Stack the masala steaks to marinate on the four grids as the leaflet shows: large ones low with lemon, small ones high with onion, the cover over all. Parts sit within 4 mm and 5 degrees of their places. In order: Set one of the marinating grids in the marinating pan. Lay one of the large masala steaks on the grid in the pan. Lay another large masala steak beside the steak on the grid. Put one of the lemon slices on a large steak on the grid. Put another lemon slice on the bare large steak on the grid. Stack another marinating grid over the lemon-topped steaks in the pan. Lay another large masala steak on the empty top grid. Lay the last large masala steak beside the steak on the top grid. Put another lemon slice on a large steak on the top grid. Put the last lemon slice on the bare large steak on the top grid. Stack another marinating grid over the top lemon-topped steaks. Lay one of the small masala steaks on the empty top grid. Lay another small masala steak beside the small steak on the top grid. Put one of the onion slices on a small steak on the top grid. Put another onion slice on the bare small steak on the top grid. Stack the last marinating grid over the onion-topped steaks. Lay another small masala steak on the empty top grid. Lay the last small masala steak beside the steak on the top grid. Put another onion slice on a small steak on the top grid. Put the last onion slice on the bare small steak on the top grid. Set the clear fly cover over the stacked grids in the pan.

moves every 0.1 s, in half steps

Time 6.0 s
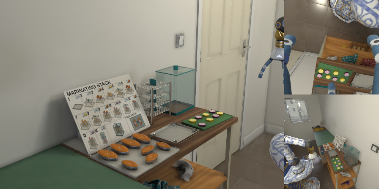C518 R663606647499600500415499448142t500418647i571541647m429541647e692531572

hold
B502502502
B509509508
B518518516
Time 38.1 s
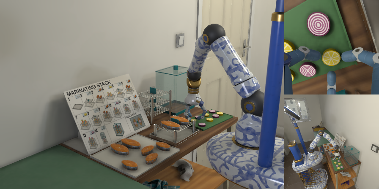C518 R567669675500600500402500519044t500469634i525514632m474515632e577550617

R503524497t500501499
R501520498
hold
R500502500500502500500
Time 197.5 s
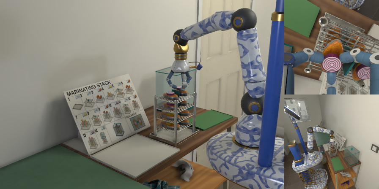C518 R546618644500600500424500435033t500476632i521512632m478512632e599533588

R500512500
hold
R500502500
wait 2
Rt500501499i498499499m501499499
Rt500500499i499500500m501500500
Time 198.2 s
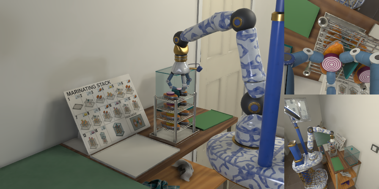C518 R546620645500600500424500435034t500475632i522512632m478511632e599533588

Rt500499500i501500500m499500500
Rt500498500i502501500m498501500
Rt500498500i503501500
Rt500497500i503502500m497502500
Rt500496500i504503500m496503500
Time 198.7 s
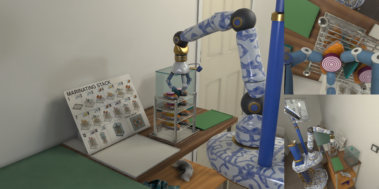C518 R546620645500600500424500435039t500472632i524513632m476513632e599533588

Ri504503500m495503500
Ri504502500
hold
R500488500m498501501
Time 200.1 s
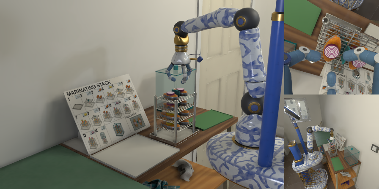C518 R546609645500600500424500435047t500469633i527516633m473516633e602532587

Rt500471515i527516515m473516515
Rt500461512i536521512m464521512
Rt500466505i532519505m468519505
Rt500477499i521512499m479512499
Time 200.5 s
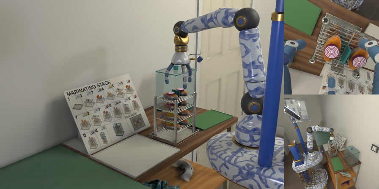C518 R546609645500600500424500435125t500431648i562536648m438536648e602532587

Rt500487498
Ri503502499m497502499
hold
Rt500499500
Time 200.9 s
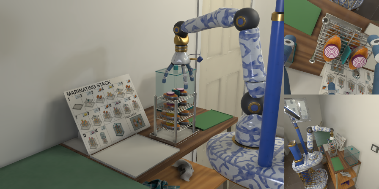C518 R546609645500600500424500435142t500418646i571541647m429541646e602532587

R500500504t500504500i498499500m502499500
R501496531504494502500t500513500i493496500m507496500
R500492562508488502500i490494500m511494500
R501490589513482501500t500510500i490494500m510494500
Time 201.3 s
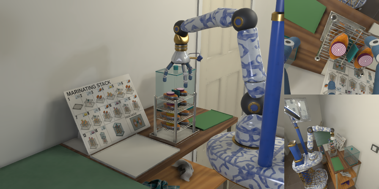C518 R546608651499600503427501431131t500429647i564537647m436537647e599533589

R501490604514480502500t500506500i491494500m510494500
R502488611514478502500t500505500i490494500m510494500e456518535
R502488615516478503500t500505500i490494500m510494500e456522539
R500488615518478504500t500505500i490495500m510494500e463522542
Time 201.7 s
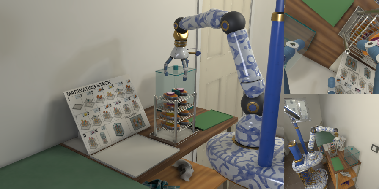C518 R547606674497599512439508421107t500436647i553530647m448530647e590537597

R503486614518478504500t500507500i490495500m510494500
R502486611518480504500t500508500i490494500m510494500
R501488613518480504500t500508500i490494500m510494500
R501488613518478504500t500508500i490494500m510494500
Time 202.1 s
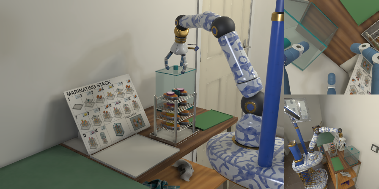C518 R547603695493597522450515415087t500443647i543525647m458524647e584543609

R503488614518478504500t500508500i490494500m510494500
R503488614518478504500t500508500i489494500m511494500
R503492609516480503500t500511500i489494500m510494500
R502500587514484504500t500512500i495497500m505497500
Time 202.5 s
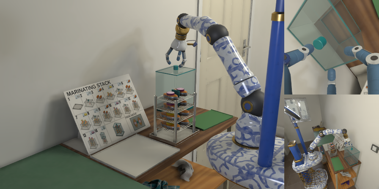C518 R548601722487594532465526410059t500455647i529517647m471517647e582553626

R501508564510490502500t500512500i496497500m504498500
R499508535507494503500t500512500
Rt500502499i494496498m506497498
R500498500t500501500i499500500m501500500
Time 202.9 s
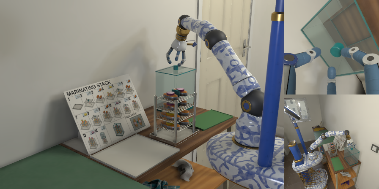C518 R548602730484592535470529409044t500468647i525514647m475514647e583558632

Rt500501500i499500500m501499500
R500502500t500501501i502501501m498501501
R503512499t500501500i500500499m499500500
R505526498501502498500t500503500i501501500
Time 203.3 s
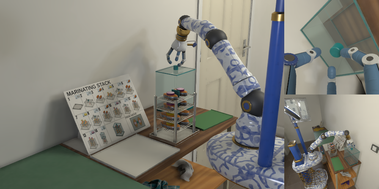C518 R548603730484592535470529409043t500468647i525514647m476514647e583558632

R505534498m499500500
R503530499
R502518501
hold
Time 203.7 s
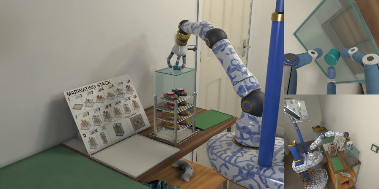C518 R549608730485592536469530410041t500471647i524514646m475514646e582557630

R500504500
Ri502501501
hold
Rt500503500i501500501m502499500
Rt500505500i498499501m504498500
Rt500505500
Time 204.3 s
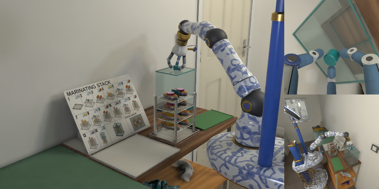C518 R549609730485592536469530410035t500474647i522512646m477513647e582557630

Rt500505500i497499501m504498500
Rt500505500i497499501m504498500
Rt500505500i497498501m504498500
Rt500500499i497498500m504498500
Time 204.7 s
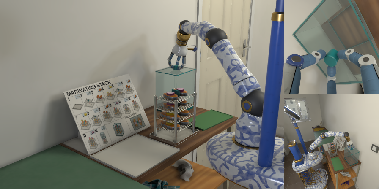C518 R549609730485592536469530410028t500478647i519511646m481511647e582557630

Rt500499499i501500500m504498500
Rm502499500
Rt500512496i489494495m510494495
Rt500522491i477488487m521488487
Rt500522490i476487486m522487486
R500498500
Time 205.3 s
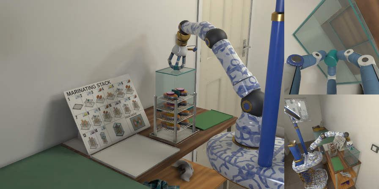C518 R549609730485592536469530410023t500480646i517510646m484510646e582557630

R501484498t500519491
R502468496
R505452485t500521489i475484484m524485483
R509444471t500523488i472482481m527483480
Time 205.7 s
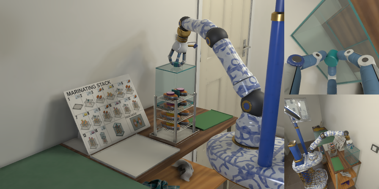C518 R550602728485592536469530410023t500481646i517510646m484510646e583556629

R513434457t500525486i470481478m529481477e507468461
R515428448498500499500e509464456
R517424439
R520420437
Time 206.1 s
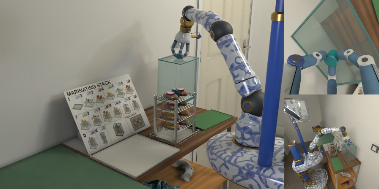C518 R553588717485592535469529410022t500481646i517510646m485510646e586548620

R519416434498500499500
R520416432496500498500
R520416432
R520416432496500498500
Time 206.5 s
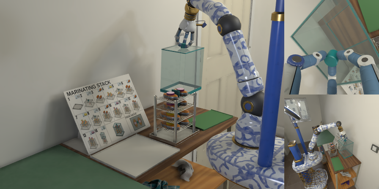C518 R557571703485593534469528409022t500481646i517510646m485510646e591541610

R521414430
R516416431
R513422424496500498500
R504428418
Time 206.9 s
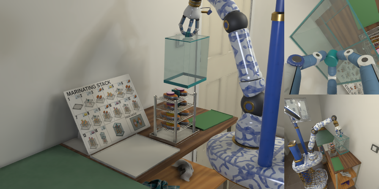C518 R560554687486593533470527409022t500481646i517510646m485510646e596537603

R492442411
R481452403496498498500
R468468402
R461482403496500498500
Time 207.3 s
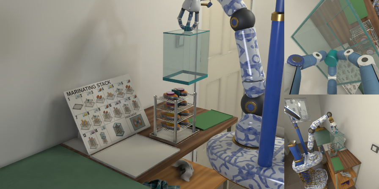C518 R555546668486594531470526408022t500481646i517510646m485510646e600534594

R455490400
R455492402m528480478
R459494411496500498500
R462496419
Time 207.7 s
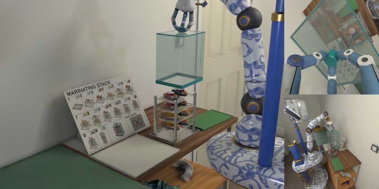C518 R546545648488595530470525408022t500481646i517510646m485510646e604532586

R465498431
R472498441
R480500458
R487506470
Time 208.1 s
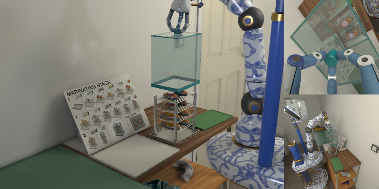C518 R540546637488595530470525408022t500481646i517510646m485510646e605532584

R494512484
R498516495
R500514500
R500512500
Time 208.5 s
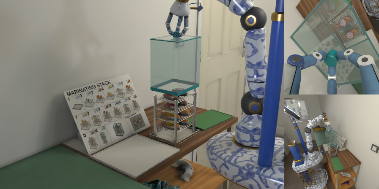C518 R539549636488595529470525408022t500481646i517510646m485510646e607531583

R501508498
R503508499
R502504501
R500502500
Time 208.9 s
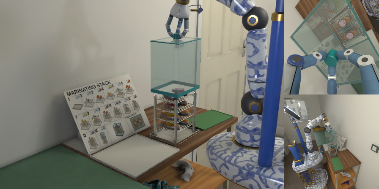C518 R539551636488595529470525408022t500481646i517510646m485510646e609531582

R500500500i469482477m527479477
hold
hold
hold
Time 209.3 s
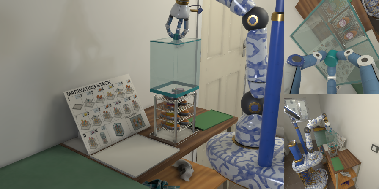C518 R539551636488595529470525408022t500480646i516510646m484509646e609531582

R500498500
R502500501500502500500
hold
R502500501501502498500
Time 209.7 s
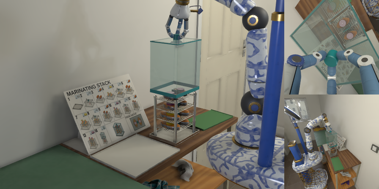C518 R539552636488595529470525408022t500480646i516510646m484509646e609531582

R502502501499502497500
R500504500
R500504500500502500500
R502504501
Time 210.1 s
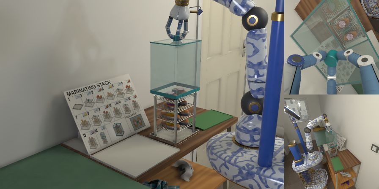C518 R540553636489595529468525408022t500480646i516510646m484509646e608531582

R502508501
R501510498
R501514498
R501520498
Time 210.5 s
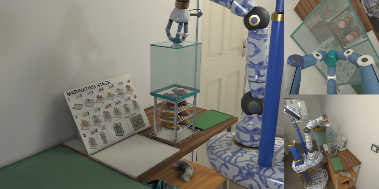C518 R540556636489595529468525408022t500480646i516510646m484509646e610531582

R501530498
R501538498
R501546498
R503554499
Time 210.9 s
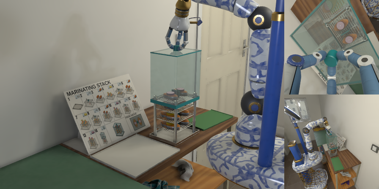C518 R540566636489595529468525408022t500480646i516510646m484509646e613531581

R502560501
R502562501
R501564498t501525487i471481478m528480478
R501562498
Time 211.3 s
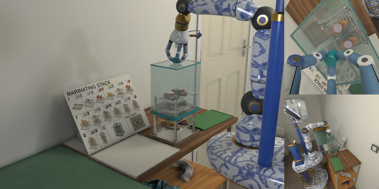C518 R540580636490595529468525408022t500480646i516510646m484509646e616531580

R501562498
R503562499
R503556499
R503550499
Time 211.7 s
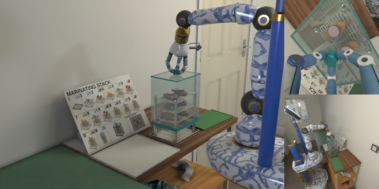C518 R540594636490595529468525408022t500480646i516510646m484509646e617531579

R501540498
R501532498
R501524498
R501516498
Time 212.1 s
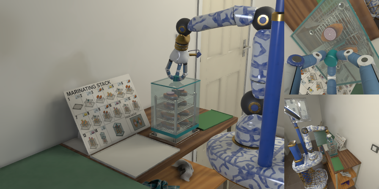C518 R540601636490595529468525408022t500480646i516510646m484509646e617531579

R500510500
R502508501
R502506501
R501502498
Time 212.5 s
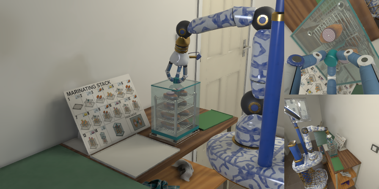C518 R540603636490595529468525408022t500480646i516510646m484509646e617531580

R501500498
R500498500
hold
hold
